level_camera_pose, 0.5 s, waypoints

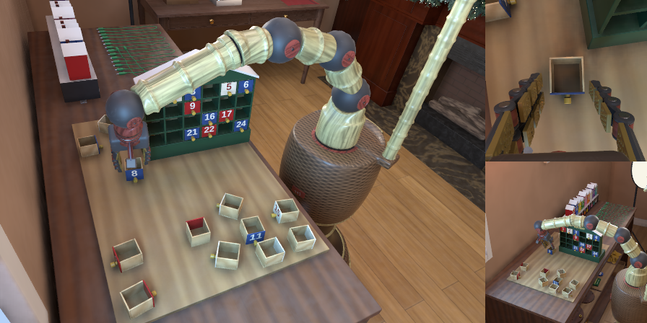R -244 689 763, -13 91 40, 95 -1 31, 59. Camera 778, 7 65 76, 99 -11 0
R439672441487591540595499531059

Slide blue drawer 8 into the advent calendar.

R439682442488591540595500530045
